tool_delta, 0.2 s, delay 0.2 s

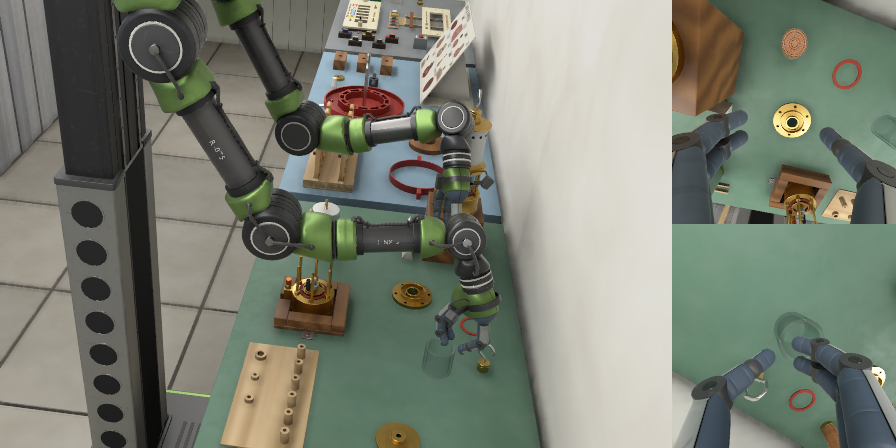R 308 959 1105, -14 98 12, -75 -19 63, 17, tips 0 -18 145, 12 16 147, -12 17 147. L 313 880 1390, 0 100 0, 10 0 -99, 74, tips 0 46 145, 12 -45 147, -12 -45 146. Base. Camera 1901, 4 54 84, 100 -8 0

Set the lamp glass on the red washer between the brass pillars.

R500499506502501498501t500500500i500500500m500500500 L500500500500500500501t500500500i500500500m500500500 B500500500
